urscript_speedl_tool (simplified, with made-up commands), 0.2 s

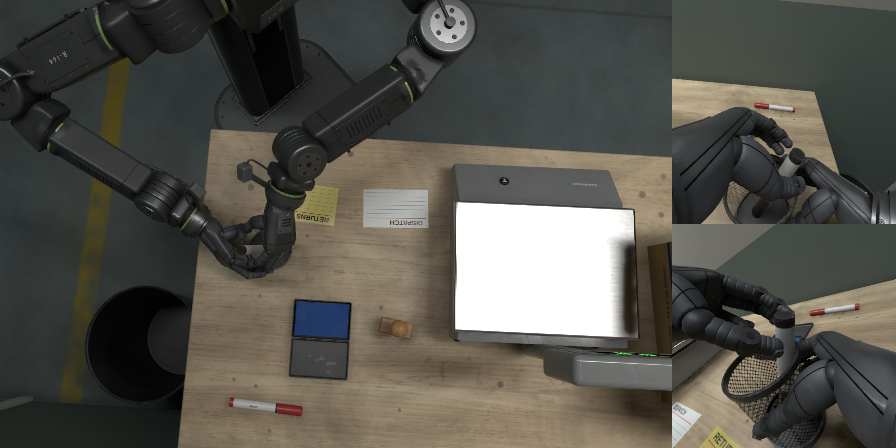R -132 993 115, 89 44 10, 11 0 -99, 75, tips 12 -3 105, 18 85 106, 4 83 106, -10 81 103, -23 83 89. L -152 928 104, -67 71 -21, -31 -1 95, 34, tips 12 -16 104, 20 -63 106, 5 -63 105, -8 -34 56, -18 -33 50. Camera 1052, 0 99 16, 100 0 0

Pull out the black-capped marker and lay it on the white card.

right: speedl(in_tool([0.000, 0.000, 0.000, 0.00, 0.00, 0.00]), a=5)
right: rq_move(66)
right: set_thumb([0.000, 0.000, 0.000])
right: set_index([0.000, 0.000, 0.000])
right: set_middle([0.000, 0.000, 0.000])
right: set_ring([0.000, 0.000, 0.000])
right: set_little([0.000, 0.000, 0.000])
left: speedl(in_tool([0.000, -0.001, 0.012, 0.00, 0.00, 0.00]), a=5)
left: rq_move(147)
left: set_thumb([0.000, 0.000, 0.000])
left: set_index([0.000, 0.000, 0.000])
left: set_middle([0.000, 0.000, 0.000])
left: set_ring([0.000, 0.000, 0.000])
left: set_little([0.000, 0.000, 0.000])
